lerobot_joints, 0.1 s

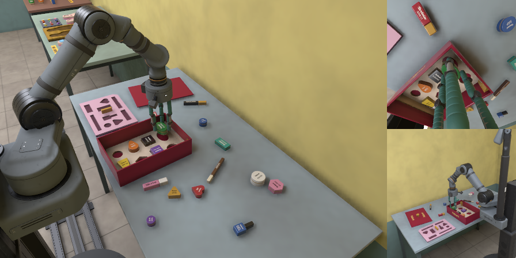R joints -73 66 41 95 -14 51 -99, 503 197 70, -1 0 -100, 100 5 -1, 48. Torso joints 719. Base. Camera 152 -615 755, 41 66 -63, 85 -53 0
{"j1.pos": -72.6, "j2.pos": 65.7, "j3.pos": 41.0, "j4.pos": 95.4, "j5.pos": -13.7, "j6.pos": 51.3, "j7.pos": -99.4, "grip.pos": 38, "t1.pos": 718.9, "forward.pos": 0.0, "left.pos": 0.0, "turn_left.pos": 0.0}

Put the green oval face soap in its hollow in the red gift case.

{"j1.pos": -73.0, "j2.pos": 66.3, "j3.pos": 43.1, "j4.pos": 95.9, "j5.pos": -12.6, "j6.pos": 48.1, "j7.pos": -98.7, "grip.pos": 33, "t1.pos": 719.0, "forward.pos": 0.0, "left.pos": 0.0, "turn_left.pos": 0.0}
